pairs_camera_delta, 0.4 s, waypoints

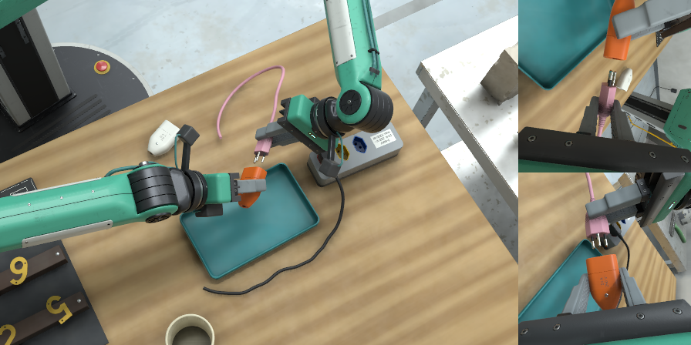R -18 24 1208, 70 -4 71, 71 -6 -70, 42. L 15 -63 1244, -74 19 65, -65 -46 -61, 18. Camera 1249, 6 -37 -93

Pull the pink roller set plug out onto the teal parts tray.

R: position x=+0 y=+0 z=+0 grip=-10 | L: position x=+1 y=-4 z=+2 rotation rx=+0.1 ry=+0.0 rz=+0.1 grip=-18
